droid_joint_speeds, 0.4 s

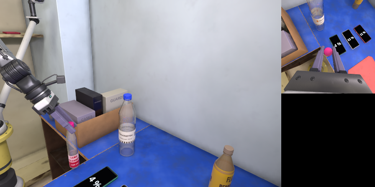R joints 22 -22 46 113 55 22 98, 364 -71 193, 55 10 -83, 19 -98 1, 25. Camera 566 -595 518, 5 94 -35, 100 -4 4

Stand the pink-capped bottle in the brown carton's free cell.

[-0.25, 0.17, -0.78, 0.06, -0.76, 0.42, 0.80, 0.99]
